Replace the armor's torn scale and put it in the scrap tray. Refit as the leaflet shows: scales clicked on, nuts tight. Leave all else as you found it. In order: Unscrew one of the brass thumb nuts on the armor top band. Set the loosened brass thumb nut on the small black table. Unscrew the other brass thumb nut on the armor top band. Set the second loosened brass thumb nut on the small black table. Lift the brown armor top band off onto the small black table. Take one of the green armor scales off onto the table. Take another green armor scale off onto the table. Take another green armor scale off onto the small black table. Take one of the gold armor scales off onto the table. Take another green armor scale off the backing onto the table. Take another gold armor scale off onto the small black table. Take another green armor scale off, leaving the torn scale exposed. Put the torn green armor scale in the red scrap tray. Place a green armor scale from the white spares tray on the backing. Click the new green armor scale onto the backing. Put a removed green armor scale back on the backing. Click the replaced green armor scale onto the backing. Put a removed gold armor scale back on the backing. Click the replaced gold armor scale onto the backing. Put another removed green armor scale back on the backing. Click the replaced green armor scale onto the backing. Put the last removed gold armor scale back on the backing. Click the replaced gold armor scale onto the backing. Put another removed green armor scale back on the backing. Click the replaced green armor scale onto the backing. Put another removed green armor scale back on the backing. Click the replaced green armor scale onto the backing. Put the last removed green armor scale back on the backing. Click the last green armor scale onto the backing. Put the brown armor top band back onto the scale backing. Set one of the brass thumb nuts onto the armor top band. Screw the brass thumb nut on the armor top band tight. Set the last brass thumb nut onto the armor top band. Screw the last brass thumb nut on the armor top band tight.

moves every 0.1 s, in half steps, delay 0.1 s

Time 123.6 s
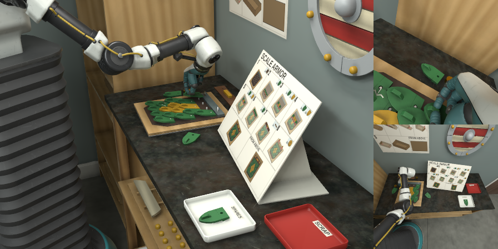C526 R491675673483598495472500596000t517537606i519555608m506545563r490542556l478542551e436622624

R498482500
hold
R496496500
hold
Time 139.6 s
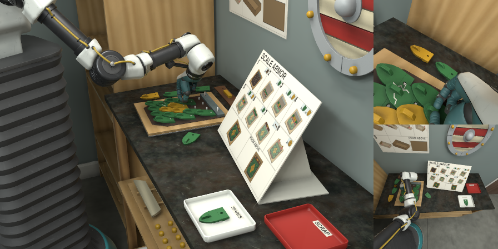C526 R485680666484599495471500596000t517536606i519555608m507544567r490540559l479540553e431626612

R496492496m500500497l500501498
R496490496
R496488498m500501498r500501499l500501499
R496486498
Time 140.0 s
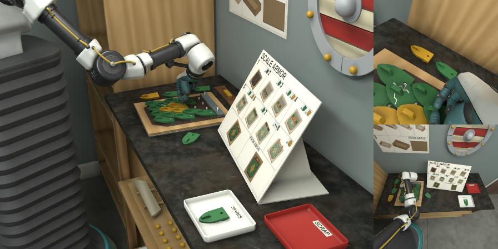C526 R484679665484599494471501596000t517536606i519555608m507544563r490541557l478541551e431626611

R496486500
R496484502i505478482r499502499
R496480502
R498474500
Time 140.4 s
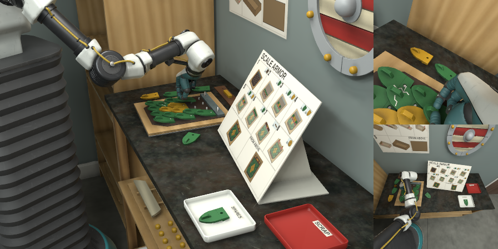C526 R484676666484599494471501596000t517536606i519555608m507545563r490543556l478542551e431625611

R498470498
R498476500
hold
R496494502
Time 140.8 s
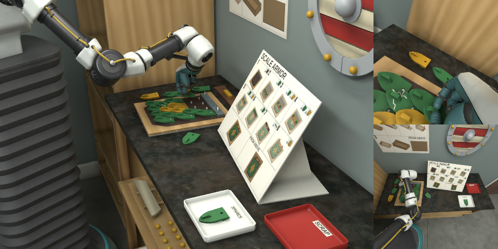C526 R484672665484599494471501596000t517536606i519555608m507545563r490543556l478542551e432624609

hold
hold
R492492524502500496500t504521486i505480484
R483486550504502494500t503517489i503483487
R475490578506502490500t503513492i503486490
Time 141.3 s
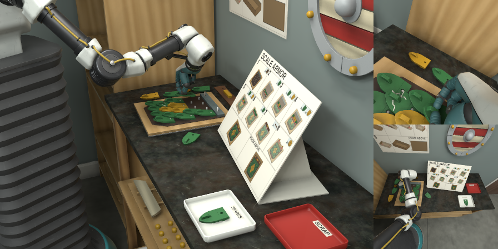C526 R484672668485599495471500596000t517536606i519555608m507545563r490543556l478542551e430626611

R471500592508502486500t502511494i502488492
R469514602508504486500t502509495i502490493
R469524600508504486500t502508496i502491494
R471528600508504486500t502507496i501492494
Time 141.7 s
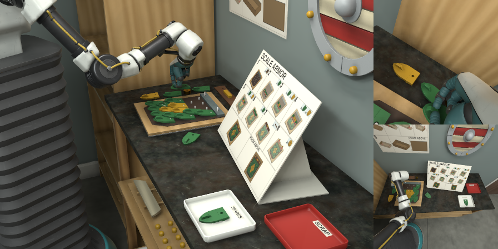C526 R478673687493600501474498596000t517536606i519554608m507545563r490543556l478542551e423632624

R471530598508502486500i500492495
R471534592506502486500t501506497
R475536580506502488500i501493496
R481534552504502492500
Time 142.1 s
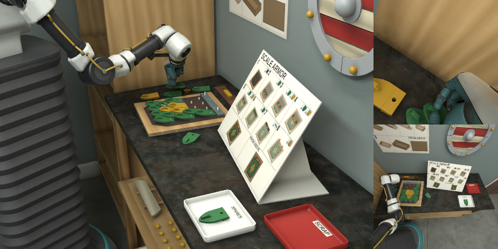C526 R474679705501600505475495597000t518535606i519554608m507545563r490543556l478542551e416635636

R490530524t500505498i501495497
R496518506502500496500t500502499i500498499
R498504502t500499500i499501500
Rt500496500i499503500
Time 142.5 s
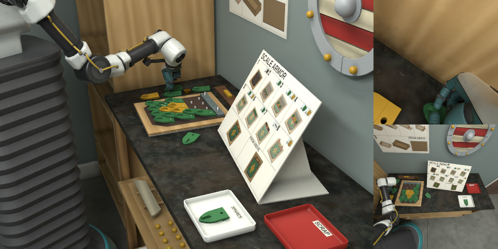C526 R472686712505600507475494597000t518535606i519554608m507545563r490543556l478542551e413636642

Rt500497500
hold
hold
hold
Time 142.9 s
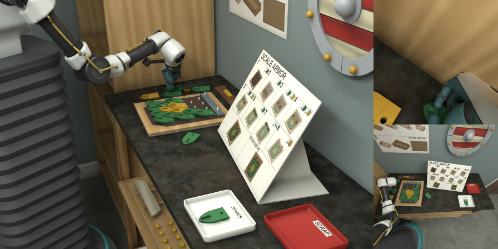C526 R472686712506600508475494597004t518532606i518557608m507545563r490543556l478542551e413636642

hold
hold
R496496498
hold
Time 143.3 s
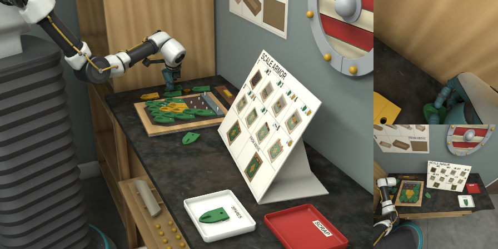C526 R472686712506600508475494597004t518532606i518557608m507545563r490543556l478542551e413636642

Ri500501500m500500501
Rt500502500i500503500m500499505r500499502l500500503
Rm500498507r500498506l500499503
Rm500498508r500499504l501498506
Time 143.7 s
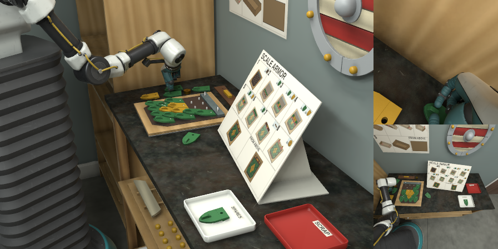C526 R472686712506600508475494597003t518533606i518559608m507544567r490542558l478541553e413636641

R498486494m500500506r500499506l501499503
R498470486498500502500m500501504r500499505l500500503
R503460460496500506500l500500502
R507460426496498510500
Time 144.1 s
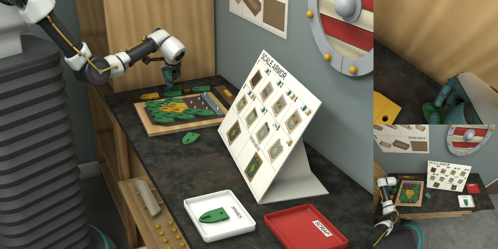C526 R472683710505600507475495597003t518534606i518560608m507544573r490541564l478540557e413637640

R509464398494498512500r500500501
R510468386494498514500m499500501l501500501
R510474386492498514500
R512478386492498514500m500500501
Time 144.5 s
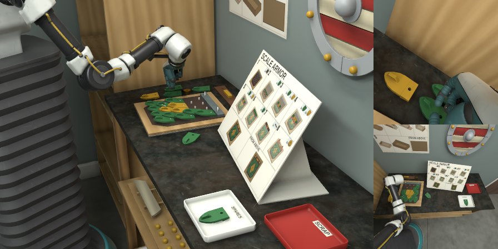C526 R474676689497600503474496597003t518534606i518560608m506544574r490540566l478540559e419636624

R510484388492498516500l500499501
R510490386492496516500
R509498402494496514500
R507504422496498510500
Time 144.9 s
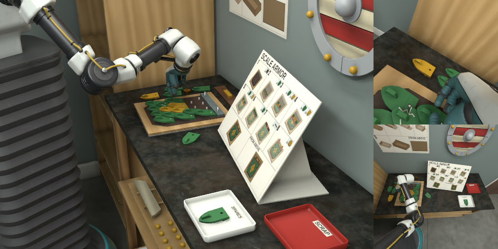C526 R476674666487599497472499596003t518534606i518560608m506544574r490540566l478539560e425628603

R505506450496500506500
R500504478
hold
hold
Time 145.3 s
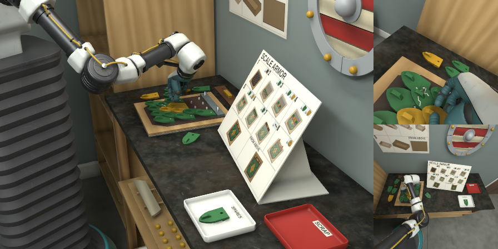C526 R477675657483598495472500596003t518534606i518560608m506544574r490540566l478539560e428623595

hold
hold
hold
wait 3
R500508502
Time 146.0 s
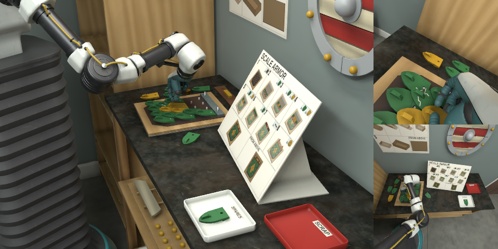C526 R477675657483598495472500596003t518534606i518560608m506544574r490540566l478539560e428623595

R500518502500498500500
R498520502
R498516502
R498510502
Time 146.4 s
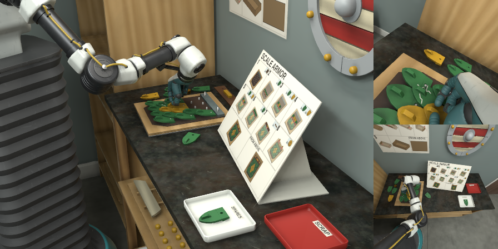C526 R477679658483598495471500596003t518534606i518560608m506544574r490540566l478539560e427625597

R498506500
hold
R498502500
Rt500504500i500496501
hold
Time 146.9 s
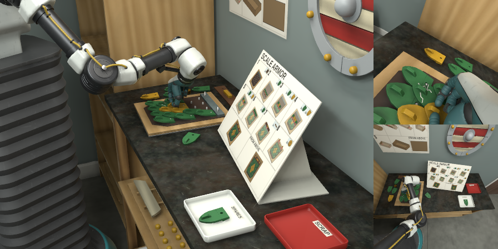C526 R477680658483598495471500596002t518534606i519559607m507544574r490540566l478539560e427625599

Rt500499500i500496501
Ri500496501
Ri501495500
hold
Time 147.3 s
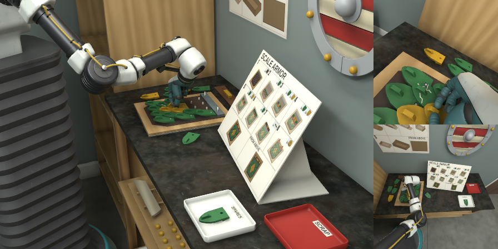C526 R477680658483598495471500596001t518533606i519556608m507544574r490540566l478539560e427625599

Rt500504498i500497498
Rt501514493i502490493m500500497r500500498l501501498
Rt502521488i503483488r500500497
Rt503523486i505481486m500500497l501501497
Rt503523485i505480485m500500497r500500497
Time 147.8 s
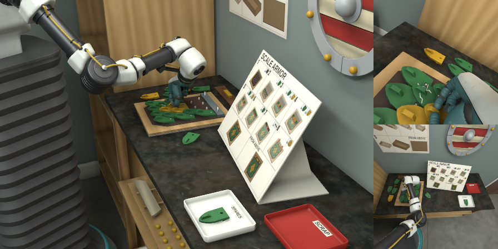C526 R477680658483598495471500596000t518535606i519554607m507544572r490540564l479540558e427625599

Rt503523485i505479485m500500497r500500497l501500498
R498500498i505479484m500500497l500500498
Rm500500497r500500497l500500498
R498498498
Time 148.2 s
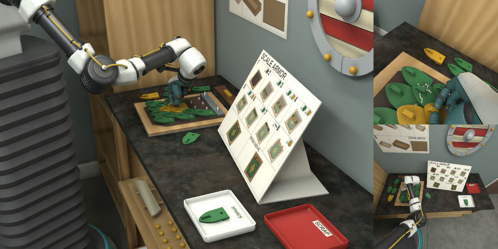C526 R477680658483598495471500596000t518535606i519554608m507544569r490540561l479540555e427625599

R498496498t503523484m500500497r500501497l500501498
hold
R498494498m500500497r500501498l500501498
R498492498
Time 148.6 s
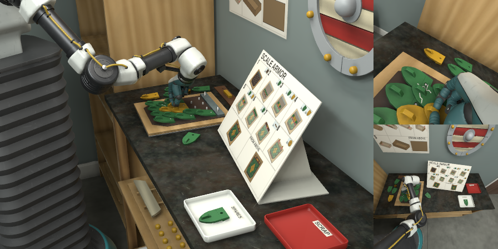C526 R477680658483598495471500596000t518536607i519554608m507544565r490541558l478541553e427625598

R498490498
R498488498m500501499r500501499l500501499
R496484500500500498500
R496484500
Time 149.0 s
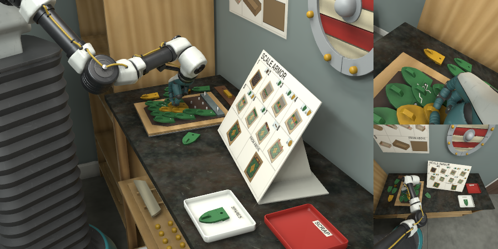C526 R477679658483598495471500596000t518536607i519554608m507544563r490541557l478541552e427625598

R498482502
R498478502
R498474502
R498472500
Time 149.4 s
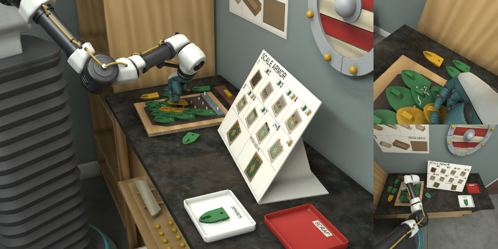C526 R477676658484599495471500596000t518536607i519554608m507545563r490542556l478542551e428624596

hold
hold
hold
R498496502
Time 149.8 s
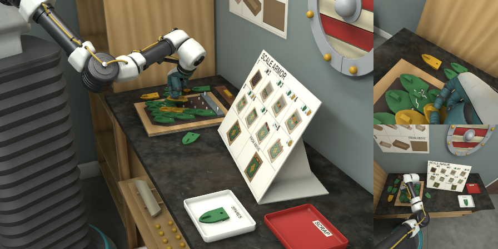C526 R477672657484599495471500596000t518536607i519554608m507545563r490542556l478542551e428622595

hold
R502492516t502519487i504481486m500500499r500501499
R505486542502502496500t502515491i503485490
R511486574504502492500t502512492i503487491
R517492596504502490500t501510494i502489493
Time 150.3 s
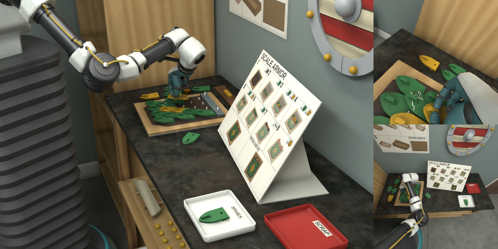C526 R478671661484599496472500596000t517536607i519554608m507545562r490543556l478542551e429624598

R518502610504504490500t501509495i502490494
R520506616504504488500t501508496i502491495
R518512612504504488500i502492495
R518518612506504488500t501507496i501493495
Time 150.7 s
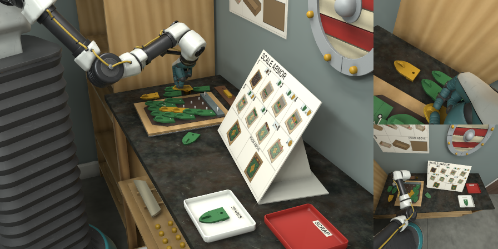C526 R483672685492600499474498597000t518535606i520554608m507545562r490543556l478542551e428629626

R518522610506504488500
R520524610504504488500t501506497
R518526604504504488500i501493496
R517530596504504488500i501494496
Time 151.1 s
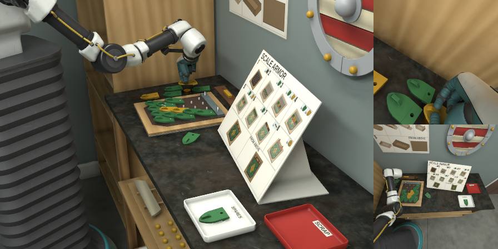C526 R487676705497600503476497597000t517535606i519554608m507545562r490543556l478542551e428626643

R513534578504502488500
R507534548502502492500
R504528524t501504499i501496498
R502514506t500501500i500499500
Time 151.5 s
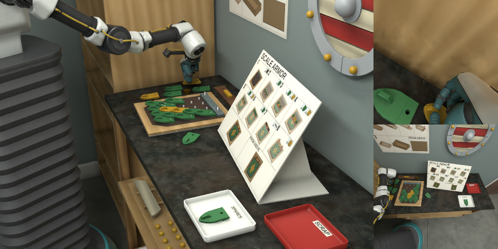C526 R490684722503600505477496597000t518535606i519554608m507545562r490543556l478542551e430615659

Rt500498500i500502500
Rt500496500i500503500
Rt500497500
Rt500498500
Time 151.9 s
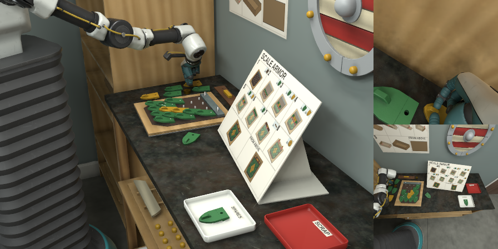C526 R491686723504600505478496597002t518533606i519556608m507545562r490543556l478542551e431612661

Rt500502500i499503500m500499505r500498504l501498503
Rm500499508r500499504l500499503
Rm500499509r500499503l501498505
Rr500498503
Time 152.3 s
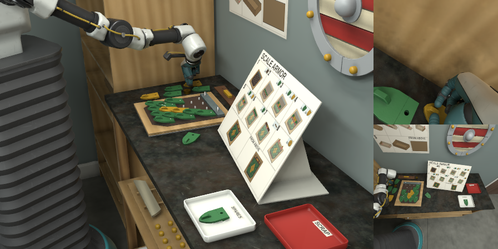C526 R491686723504600505478496597003t518533606i518559608m507544569r490542559l478541554e431612661

Rr500498503
Rl500500502
Rr500500502l500500501
R496496498
R494494498r500501501
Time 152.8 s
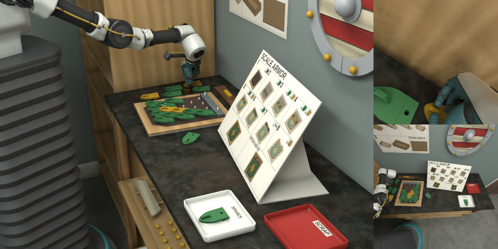C526 R491686723504600505478496597003t518534606i518560608m507543572r490540562l478540557e431612661

Rr500501501l500500501
Rm499500501r500500502
Rm499500502
Rr500500502l500500501
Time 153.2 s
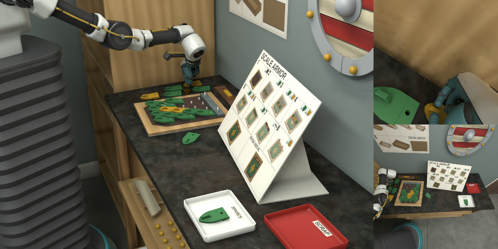C526 R490686722504600505478496597003t518534606i518560608m506543573r490540565l478540558e431613660

hold
R496482494m500500501
R492468486l501499501
R487462460498498504500
R477468434498498508500
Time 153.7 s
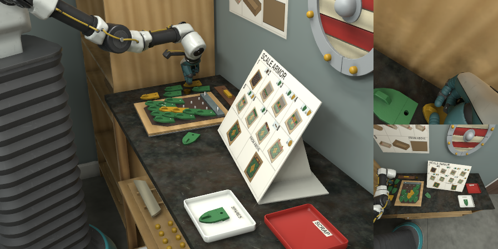C526 R490683721504600505478496597003t518534606i518560608m506543574r490540566l478539559e429617658

R473476412496498510500
R469482406496496510500
R469482404496496512500
R469482404494496512500
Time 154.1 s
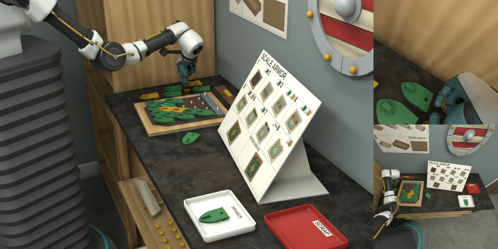C526 R484678703498600502476497597003t518534606i518560608m506543574r490540566l479539560e425629637

R469484404494496512500
R469484404496496512500
R469488406496496514500
R471490408494496512500
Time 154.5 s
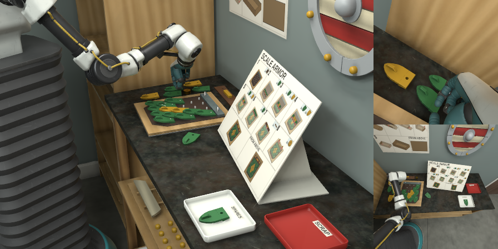C526 R479675686491600499474499597003t518534606i518560608m506543574r490540566l479539560e425631622

R477496424496498510500
R483502444496498508500
R488504470
hold
